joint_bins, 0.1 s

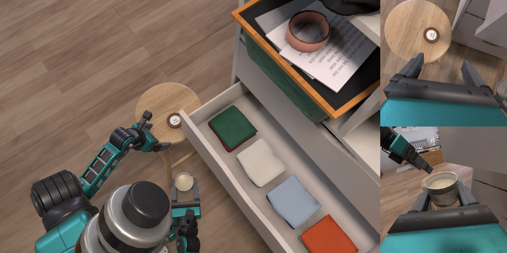R joints 14 9 -78 76 -117 -19 -43, 324 184 583, 51 85 -9, 86 -52 0, 62. L joints -22 8 25 121 -158 71 -8, 341 381 594, 53 7 -84, 15 -99 1, 93. Torso joints 38. Camera 245 -85 1721, 17 35 -92, 82 -57 -6

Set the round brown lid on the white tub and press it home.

128 128 128 128 128 128 128 141 138 131 128 111 125 122 129 251 128
